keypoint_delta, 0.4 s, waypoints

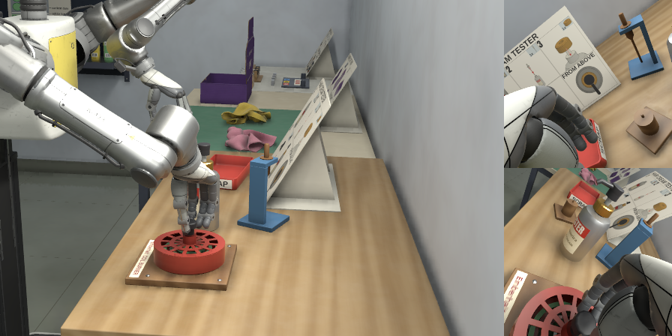R -106 484 1235, -1 100 -1, 36 1 93, 22, tips 15 31 134, 25 70 136, 6 69 134, -11 66 131. L -204 403 1701, 0 100 0, -100 0 4, 33, tips 15 -26 134, 25 -75 135, 6 -75 135, -11 -76 132. Base. Camera 577, 1 29 96, 100 -3 0

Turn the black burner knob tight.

R497500500498500500507499505t500499500i500501500m500502500r500502500 L501500501503500499494500500t500500500i500500500m500499501r500501500 B500501500
